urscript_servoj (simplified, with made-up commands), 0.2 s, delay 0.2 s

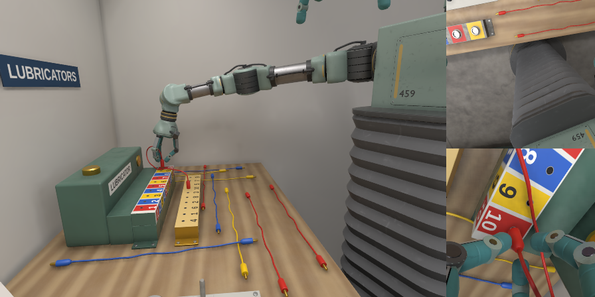R joints 83 52 -98 33 120 -77 22, 594 -627 127, 23 -9 -97, 91 -34 24, 22, tips 0 -18 147, 16 10 146, -17 10 147. L joints 129 9 -85 85 -97 129 -53, 383 -23 518, 0 0 -100, 0 -100 0, 142, tips 0 82 147, 71 -41 147, -71 -41 147. Torso joints 478. Base. Camera 761 344 384, -39 -89 -23, -91 41 -3
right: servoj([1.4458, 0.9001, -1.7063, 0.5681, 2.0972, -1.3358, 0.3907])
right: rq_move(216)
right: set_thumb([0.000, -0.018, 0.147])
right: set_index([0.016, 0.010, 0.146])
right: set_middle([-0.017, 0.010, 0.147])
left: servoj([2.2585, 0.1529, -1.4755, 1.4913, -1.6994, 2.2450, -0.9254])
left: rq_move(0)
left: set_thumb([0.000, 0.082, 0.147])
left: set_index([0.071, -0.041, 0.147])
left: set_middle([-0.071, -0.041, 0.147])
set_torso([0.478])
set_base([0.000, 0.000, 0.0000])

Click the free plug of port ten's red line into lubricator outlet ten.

right: servoj([1.4493, 0.9112, -1.7100, 0.5922, 2.0909, -1.3333, 0.4039])
right: rq_move(242)
right: set_thumb([0.000, -0.010, 0.146])
right: set_index([0.011, 0.007, 0.146])
right: set_middle([-0.010, 0.005, 0.147])
set_base([0.000, 0.000, 0.0003])
